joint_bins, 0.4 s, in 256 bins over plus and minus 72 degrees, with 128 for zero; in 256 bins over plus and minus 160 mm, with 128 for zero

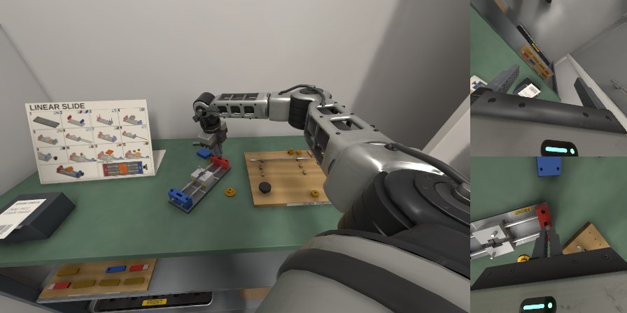R joints 93 50 -99 78 -99 87 12, 531 -366 85, 6 -21 -98, 28 -93 22, 7. L joints -35 134 52 96 125 -94 38, 420 262 301, 0 0 -100, 0 100 0, 110. Torso joints 434. Base. Head -43 36. Camera 104 -59 443, 59 -55 -59, -68 -73 0

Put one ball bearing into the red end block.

127 128 128 128 128 127 128 0 128 128 128 128 128 128 128 255 128 128 128 128 128 128
